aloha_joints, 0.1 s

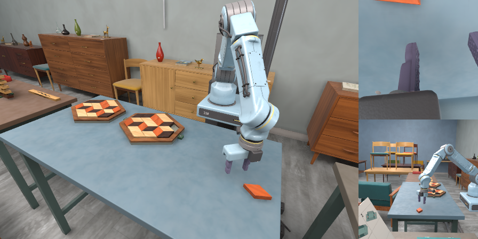R joints -13 48 16 96 -31 46 -14, 564 218 57, 0 0 -100, 66 -75 0, 52. Torso joints 539. Base. Camera 1046 224 469, -78 -40 -49, -47 88 2
[-0.226, 0.831, 0.280, 1.672, -0.542, 0.798, -0.245, 0.72, 0.539, 0.000, 0.000, 0.000]

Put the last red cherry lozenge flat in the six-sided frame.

[-0.286, 0.891, 0.299, 1.552, -0.578, 0.875, -0.315, 0.72, 0.539, 0.000, 0.000, 0.000]
